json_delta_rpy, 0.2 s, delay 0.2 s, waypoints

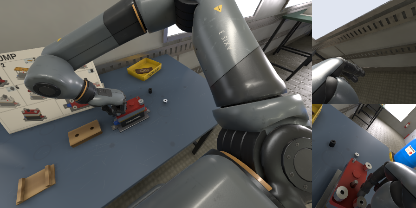R 426 -62 936, 0 0 -100, -13 -99 0, 6, tips 16 30 123, 25 61 124, 6 45 64, -14 42 57. L 313 566 1010, 0 1 -100, -70 -71 -1, 96, tips 17 13 122, 29 -106 123, 6 -107 125, -18 -107 121. Base. Camera 118 -41 1285, 57 -35 -74, -52 -85 0

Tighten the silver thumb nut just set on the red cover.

{"right": {"position": {"x": 1.8, "y": 3.5, "z": 1.4}, "rotation": {"roll": 0.3, "pitch": -0.1, "yaw": -53.3}, "grip": 0.00, "thumb": {"thumb_x": 5.3, "thumb_y": 20.2, "thumb_z": -7.0}, "index": {"index_x": -1.0, "index_y": -18.7, "index_z": -8.0}, "middle": {"middle_x": 0.0, "middle_y": 0.1, "middle_z": 0.1}, "ring": {"ring_x": 0.1, "ring_y": 1.1, "ring_z": -0.4}}, "left": {"position": {"x": -0.6, "y": -0.1, "z": 0.7}, "rotation": {"roll": 0.0, "pitch": 0.1, "yaw": 0.0}}, "base": {"forward": 0.1, "left": 0.0, "turn_left": 0.0}}
